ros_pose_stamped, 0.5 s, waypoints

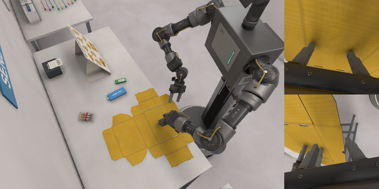R 358 5 46, 33 46 -82, -89 -14 -43, 65. L 467 130 18, 6 -36 -93, 99 17 0, 80. Base. Camera 765 678 1289, -14 -53 -84, -97 25 0
right_pose: {position: {x: 0.3576, y: 0.0054, z: 0.0460}, orientation: {x: -0.756, y: 0.584, z: 0.014, w: 0.297}}
right_gripper: {position: 0.0650}
left_pose: {position: {x: 0.4670, y: 0.1297, z: 0.0181}, orientation: {x: 0.634, y: 0.751, z: -0.121, w: 0.143}}
left_gripper: {position: 0.0800}
base: {forward: 0.0000, left: 0.0000, turn_left: 0.000}

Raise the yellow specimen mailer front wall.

right_pose: {position: {x: 0.3653, y: 0.0130, z: 0.0093}, orientation: {x: -0.756, y: 0.581, z: 0.016, w: 0.301}}
left_pose: {position: {x: 0.4670, y: 0.1297, z: 0.0086}, orientation: {x: 0.633, y: 0.750, z: -0.122, w: 0.144}}
